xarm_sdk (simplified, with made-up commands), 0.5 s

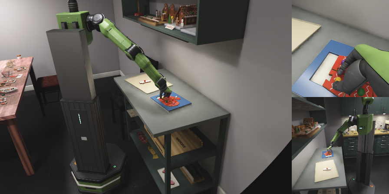R 94 -608 42, 24 33 -91, 69 -72 -8, 9, tips 16 29 125, 16 62 126, 6 43 70, -10 41 62. Base. Camera -1443 -788 835, 87 18 -45, 18 -98 -5
arm.set_servo_cartesian([93.7, -607.7, 42.1, -174.9, -23.4, 41.7])
arm.set_gripper_position(80)
arm.move_thumb(15.6, 28.7, 124.9)
arm.move_index(16.3, 62.0, 125.9)
arm.move_middle(6.1, 43.4, 69.8)
arm.move_ring(-9.6, 41.3, 61.7)
base.move(0.0, 0.0, 0.0)

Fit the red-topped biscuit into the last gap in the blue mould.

arm.set_servo_cartesian([165.7, -572.3, 73.6, -169.5, -26.9, 41.4])
arm.set_gripper_position(138)
arm.move_thumb(15.4, 25.0, 124.8)
arm.move_index(15.3, 67.8, 125.8)
arm.move_middle(6.1, 43.4, 72.7)
arm.move_ring(-9.6, 39.9, 65.8)
